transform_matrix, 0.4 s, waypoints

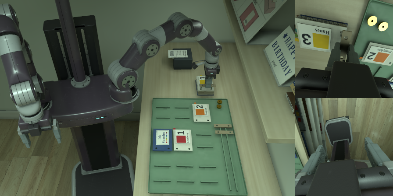R 326 -123 309, 0 0 -100, 0 -100 0, 94. L -88 641 82, 0 -1 -100, 98 -22 0, 19. Base. Camera 1040 132 1122, -72 12 -69, 18 98 -3
right matrix: 1.000 0.000 0.000 0.326 0.000 -1.000 -0.001 -0.123 0.000 0.001 -1.000 0.309; gripper: 0.094
left matrix: 0.215 0.977 0.000 -0.088 0.977 -0.215 -0.007 0.641 -0.007 0.002 -1.000 0.082; gripper: 0.019
base: 0.000 0.000 0.000

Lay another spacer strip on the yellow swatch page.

right matrix: 1.000 0.000 -0.001 0.326 0.000 -1.000 0.000 -0.123 -0.001 0.000 -1.000 0.309
left matrix: 0.227 0.974 -0.004 -0.099 0.974 -0.227 -0.007 0.640 -0.008 -0.002 -1.000 0.077; gripper: 0.017
